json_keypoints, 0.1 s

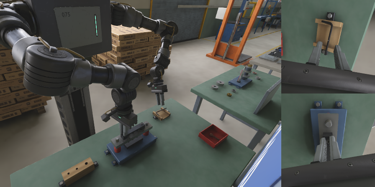R 476 -62 131, 0 0 -100, -100 -5 0, 9. L 426 318 63, 45 -25 -86, -84 22 -50, 30. Base. Camera 829 -401 670, -52 65 -55, 75 66 6
{"right": {"points": [476.5, -62.2, 250.8, 491.0, -61.4, 130.8, 461.8, -62.9, 130.8]}, "left": {"points": [372.3, 347.3, 165.6, 405.3, 323.2, 50.1, 446.9, 312.5, 74.9]}, "base": [0.0, 0.0, 0.000]}

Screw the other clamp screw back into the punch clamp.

{"right": {"points": [476.4, -62.8, 250.6, 486.4, -61.3, 130.6, 466.6, -63.9, 130.6]}, "left": {"points": [372.6, 347.3, 165.5, 405.7, 323.2, 50.0, 447.3, 312.5, 74.7]}, "base": [0.0, 0.0, 0.001]}
